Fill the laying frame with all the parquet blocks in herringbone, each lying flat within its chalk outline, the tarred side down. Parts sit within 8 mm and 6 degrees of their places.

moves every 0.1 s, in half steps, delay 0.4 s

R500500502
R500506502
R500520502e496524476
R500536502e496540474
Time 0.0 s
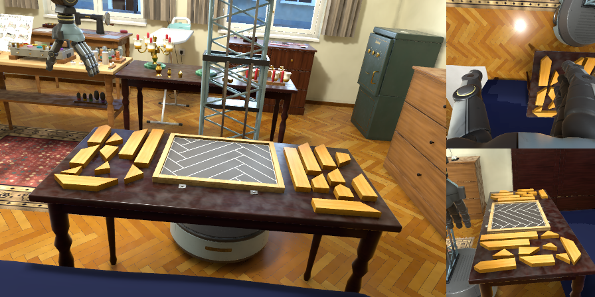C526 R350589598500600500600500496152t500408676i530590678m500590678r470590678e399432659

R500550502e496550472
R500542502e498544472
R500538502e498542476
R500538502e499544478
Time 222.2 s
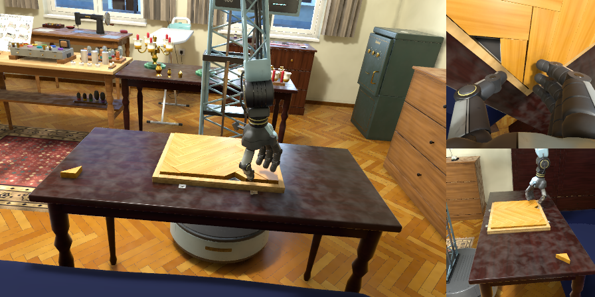C526 R541637498515598514568480570056t500460675i530538678m500539678r470540678e514458525

hold
R499500506
hold
Rt500499501
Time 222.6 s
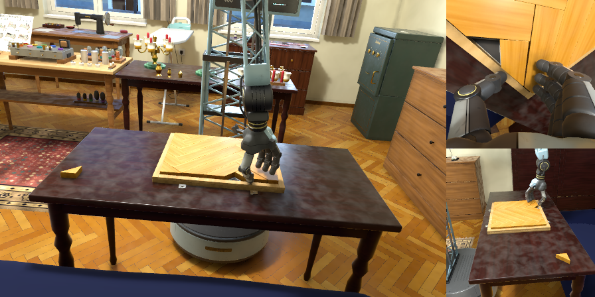C526 R541640499515598514568479570056t500460675i530538678m500539678r470540678e515461525

hold
R498498502
R498486500
R493472497
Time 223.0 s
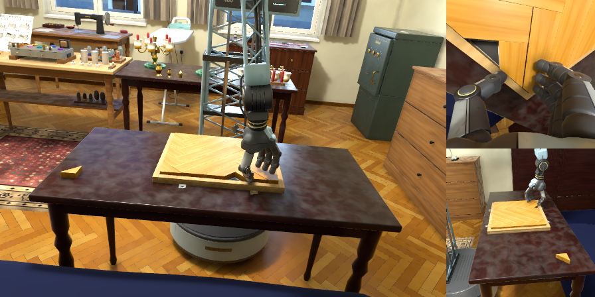C526 R541640500515598514568480570057t500459676i530538678m500539678r470540678e515460525

R485474496500502500500
R474484500500506500500t500502499i500499500m500498500r500498500
R448488502500514502500t500506499i500495500m500495500r500495500
R421486500498522502500t500509500i500492501m500492500r500491500
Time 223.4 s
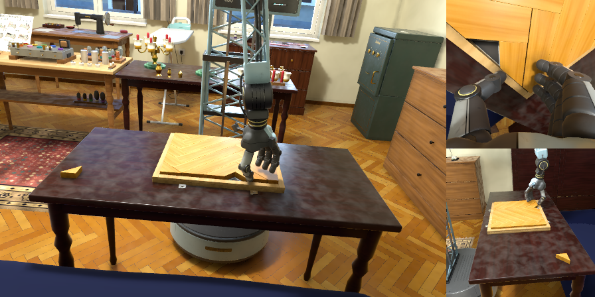C526 R540637499515598514568480570058t500458676i530538678m500539678r470540678e514457525

R395488501496532503500t500506500i500495500m500499500r500499500
R379490501497538505500i500499500m500498500r500498500
R373490502497538505500i500499500m500499500r500498500e427504514
R374488500499538504500t500504500i500496500m500495500r500495500
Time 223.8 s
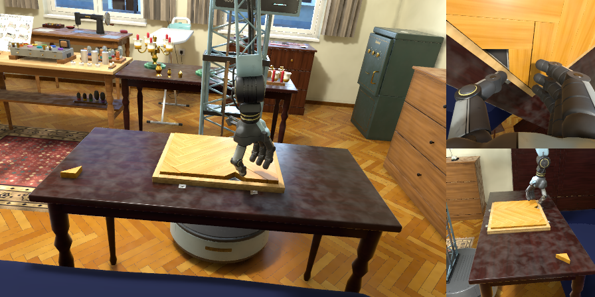C526 R532633499515598513573480565052t500461676i530536678m500536678r470537678e510455526

R374490500499540504500r500495500
R374494500499540504500t500501500i500499500m500499500r500499500
R374496500497540505500t500506498i500497499m500497499r500497499
R374496500499540506500t500501500i500499500m500499500r500499500
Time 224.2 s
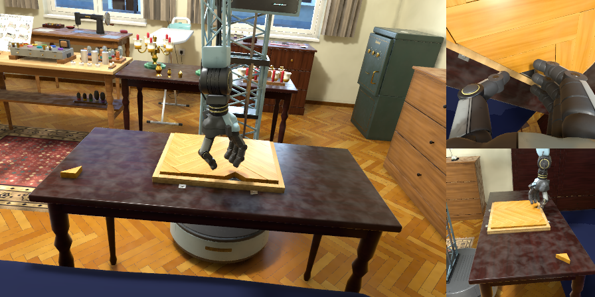C526 R503631498514599506590484540043t500466676i530532678m500533678r470532678e489450531

R374498500499540506500t500503500e461520512
R374500500499538506500t500507499i500497500m500497500r500496500
R374502500499538506500t500512497i500493499m500493499r500493499
R375502502501540506500t500498500i500501500m500499500r500500501
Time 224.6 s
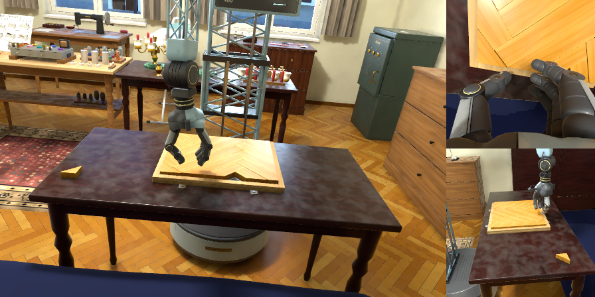C526 R479629498513599502598487515036t500470675i530529678m500530678r470529678e476449535

R375506502501540506500t500494501r500502500
R374506500501538506500i500504501
R376508497501538506500e482558499
R374510500501540506500r500501500e489564496
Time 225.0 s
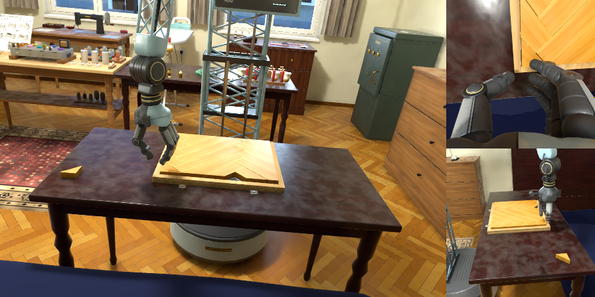C526 R452629497509600499599491486025t500477674i530524677m500525677r470525678e465451540

R376510497501540506500
R376512499501538506500
R385510500503536506500
R399510500503530504500
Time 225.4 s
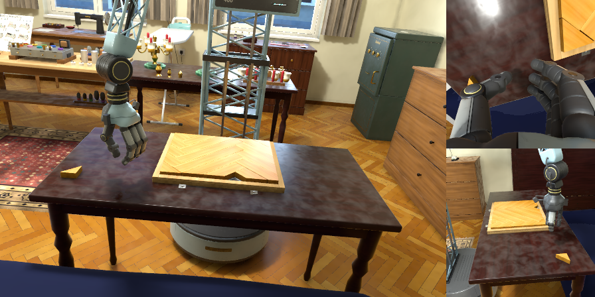C526 R425631496505600498591495458034t500470675i530528678m500527678r470528678e456457544

R425508500501522504500
R448506502501514504500
R476504502
R494502503498502502500
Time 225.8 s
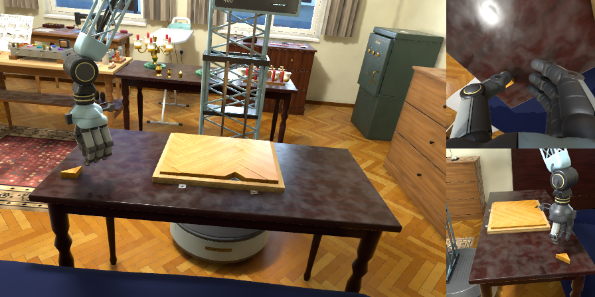C526 R399633496502600500575498434034t500470675i530528678m500527678r470528678e451468546

hold
hold
R498524502
R496546501
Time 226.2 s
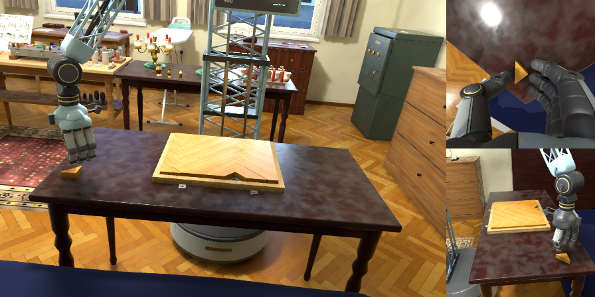C526 R390634495500600500569500428034t500470675i530528678m500527678r470528678e447476548

R499556504
R498550502
R501538506
R499524504t500500501i500498500m500499501r500499501
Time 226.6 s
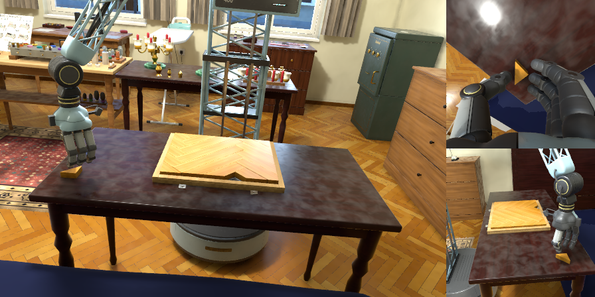C526 R390637495500600500569500428034t500470675i530528678m500527678r470528678e447477548

R499510504t500504501i500494500m500496501r500495501
R501504504t500508500i500491500m500492500r500492500
Rt500510500i500495500m500494500
Rt500505500i500494500m500494500r500494500
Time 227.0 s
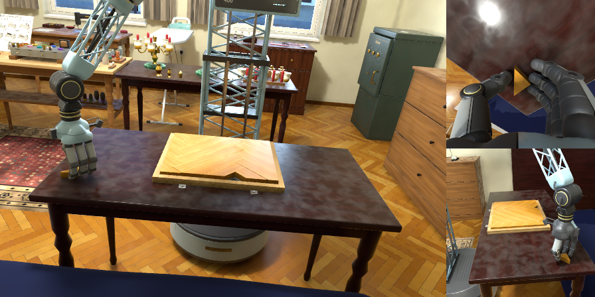C526 R389647496500600500569500428034t500470675i530528678m500528678r470528678e447488549

Rt500501500i500499500m500499500r500499500
Rt500502499i500498499m500498499r500497499
Rt500507497i500497498m500496498r500496498
Rt500509496i500496498m500495498r500495498
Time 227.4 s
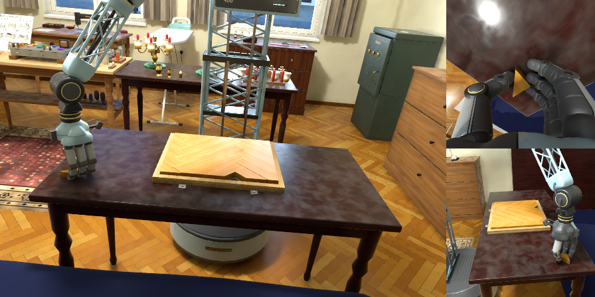C526 R389647495500600500569500428021t500477676i530521678m500521679r470521679e447489549

R499498504e515532494
R501484504t500508497m500495498r500494498
R503466504500502500500i500498500m500494498
R507446503500506500500t500507498
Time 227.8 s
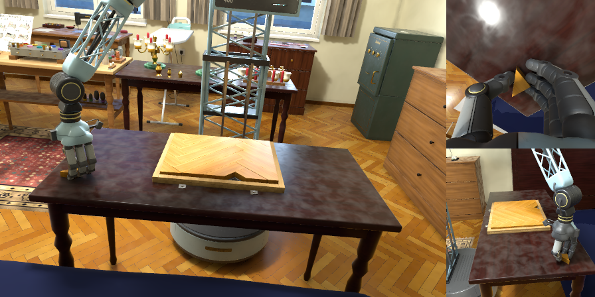C526 R389648495500600500569500428020t500478675i530518677m500520678r470520678e447489549

R517438503500512500500
R537444502500528500500
R553458502500544500500
R569474503500558500500
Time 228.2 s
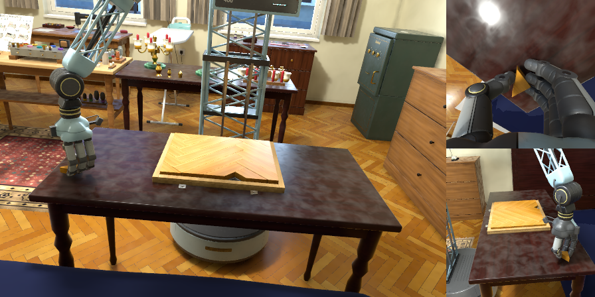C526 R389643496500600500568500427018t500479675i530515676m500520678r470520678e447486548

R580486504502568498500
R586492505502572498500e582498455
R585492503500574500500e590500453
R585494503500574500500
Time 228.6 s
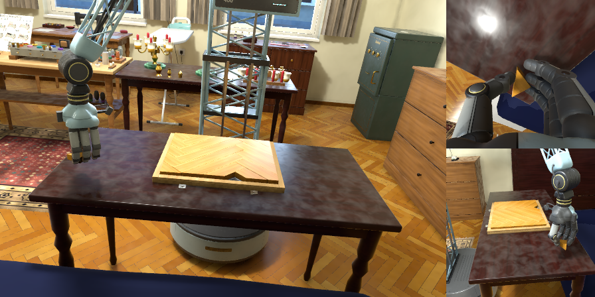C526 R398632496499600499548500413018t500479675i530514676m500520678r470520678e452471544

R584494505502574500500
R584494505502574500500
R585496503500572500500
R585498503500572500500
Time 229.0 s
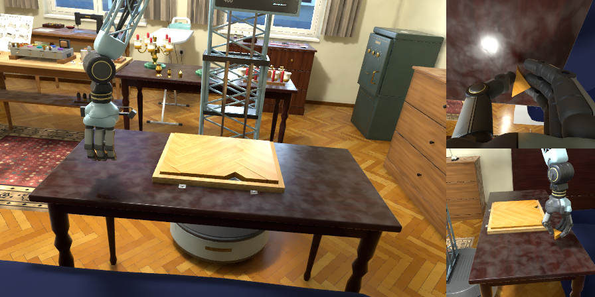C526 R416630496500600500496500400018t500479675i530514676m500520678r470520678e467463537

R584498505500574500500e599520470
R584500505500574500500
R585500503500574500500
R583502503500572500500
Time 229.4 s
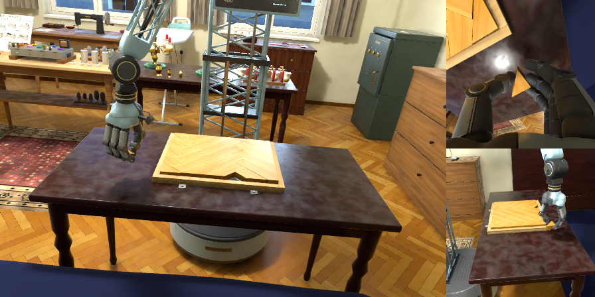C526 R437629496500600500439500421018t500479675i530514676m500520678r470520678e487458530

R584504505500572500500
R584504505500574500500e603528488
R585504503500574500500e604534490
R585506503500574500500e600534494
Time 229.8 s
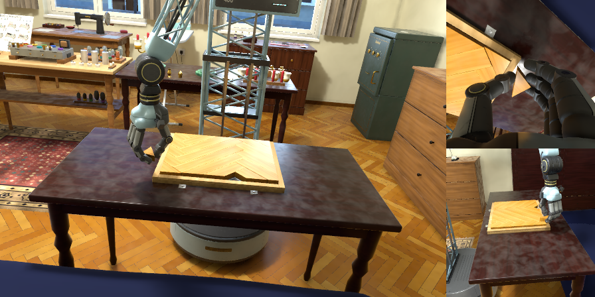C526 R455629496500600501406500465018t500479675i530514676m500520678r470520678e504457526

R583508503500574500500e597532499
R584510505500572500500e593534501
R586508505498572500500e588530504
R586510505498574500500e590532508
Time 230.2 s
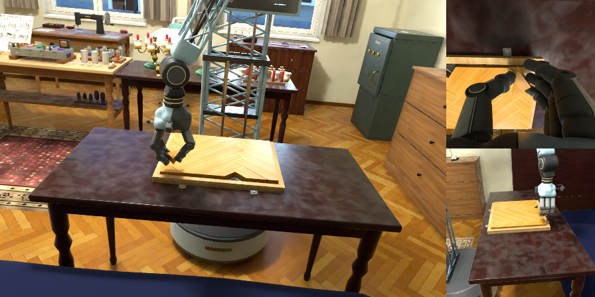C526 R471629496500600501401500512018t500479675i530514676m500520678r470520678e519457525

R583510503500574500500e587532510
R583512503500574500500e585536513
R584512505498572500500e581534515
R578512506498566500500e576536516
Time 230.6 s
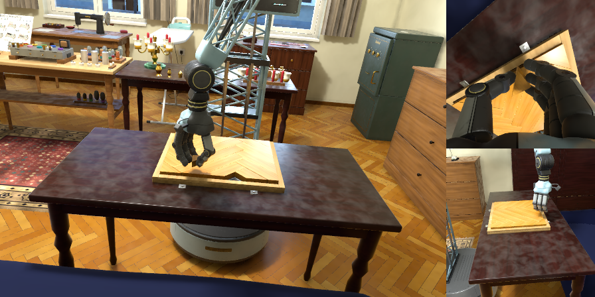C526 R492631497500600500427500568018t500479675i530514676m500520678r470520678e541459526

R567510503500558500500
R551508502500542498500
R535506503500526498500
R517502503500514500500
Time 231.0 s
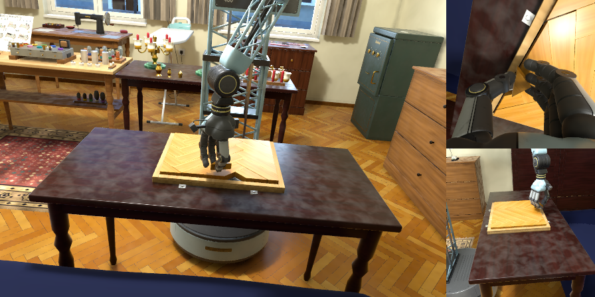C526 R508633497500600500465500594018t500479675i530514676m500520678r470520678e553461528

hold
hold
hold
R503518504498496498500
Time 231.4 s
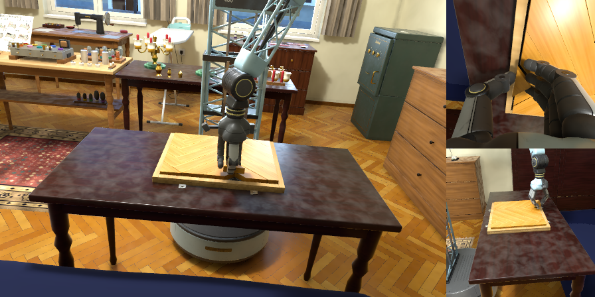C526 R518635497500600501493499600018t500479675i530514676m500520678r470520678e563463531

R507532505500492500500
R507528503508494501500
R504510499518498501500
R502502498523500502500
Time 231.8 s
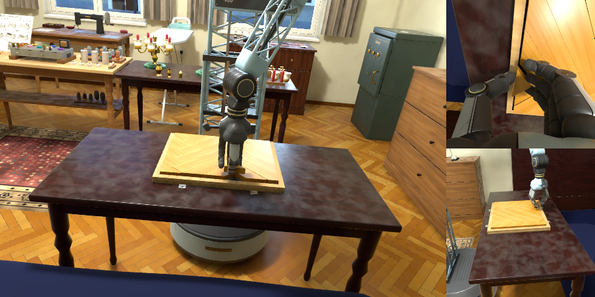C526 R518636497501600500493500600018t500479675i530514676m500520678r470520678e563463531

R500504498523500502500t500505499m500495499r500495498
R500506498523500502500t500502500m500498500r500498500
R500506500521500503500t500499500m500501500r500501500
R500504502512500502500i500501500
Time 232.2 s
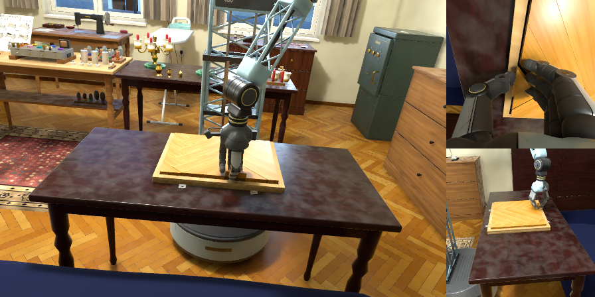C526 R519639497499599512490488599018t500479675i530514676m500520678r470520678e568472532

Rt500499499i500502500m500501499r500501499
R498502500m500501500r500501500
Rt500497500i500504500m500503500r500503500
Rt500496500i500504500m500505500r500505500
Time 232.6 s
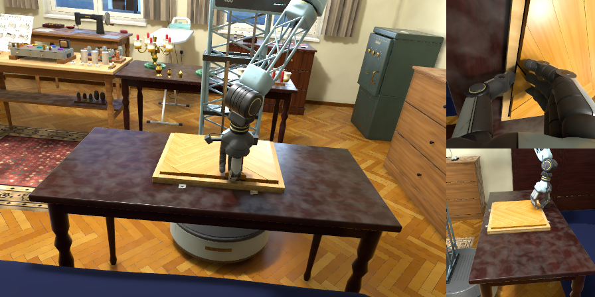C526 R519640497498597525490475596021t500477676i530514676m500521678r470521678e571480534

Rm500503500r500504500
Rt500498500i500505501
R500500502i500506501
hold
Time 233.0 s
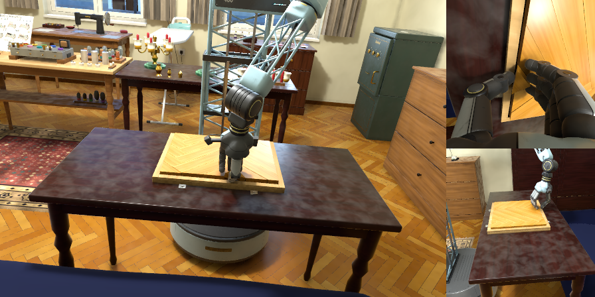C526 R519641497497597526491474596026t500475675i530518676m500524678r470524678e571482534

R502488500t500499501i500504501
R501472496e500506500
R504468501e507500503
R511474517500498500500t500498500i500502500m500502500r500501500
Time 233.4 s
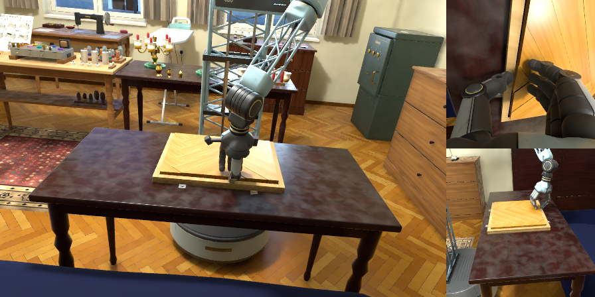C526 R519640497497597526491474596029t500473675i530523677m500526678r470526678e571482534

R524470537498496500500t500495500i500505500m500505500r500504500
R541456556494492499500t500492500i500508500m500508500r500508500
R555450578492490499500t500490500i500510500m500510500r500510500
R563448591491488497500t500488500i500511500m500511500r500511500e548426535
